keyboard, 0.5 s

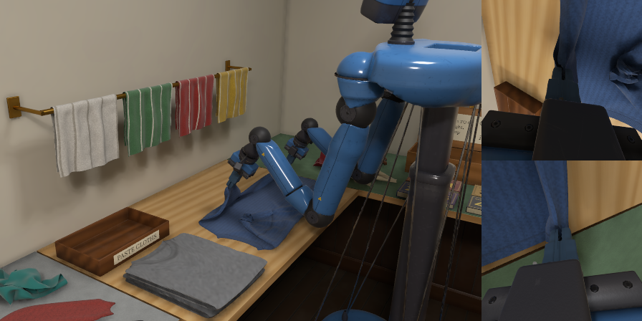R 230 713 1980, -37 90 24, -76 -44 48, 3. L -21 630 1539, -42 87 26, 73 49 -47, 2. Base. Camera 769, 1 33 94, 100 -2 0

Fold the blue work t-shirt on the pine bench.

R> d18 f7 s11 i4 j6 x1 L> d49 f26 s31 i3 j4 x2
